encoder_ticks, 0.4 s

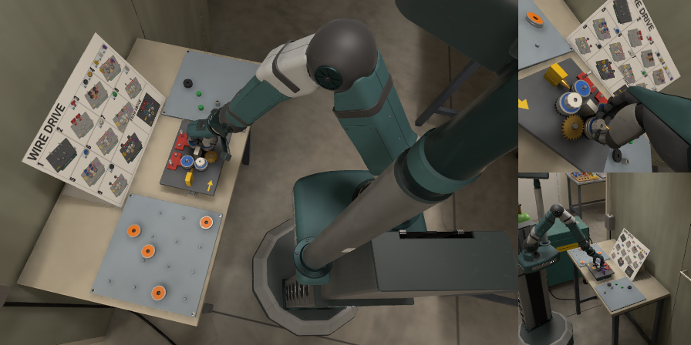R joints -60 33 122 -10 -18, 310 441 956, 16 -10 -98, 27 96 -6, 18, tips 14 30 124, 25 64 126, 7 62 125. Torso joints 728. Base. Camera -165 330 1827, 39 -5 -92, -2 -100 5
1365,2427,3431,1935,1844,18,14,30,124,25,64,126,7,62,125,728,0,0,2048

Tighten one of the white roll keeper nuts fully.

1381,2428,3425,1955,2021,1,19,62,111,21,47,120,6,47,117,728,0,0,2048
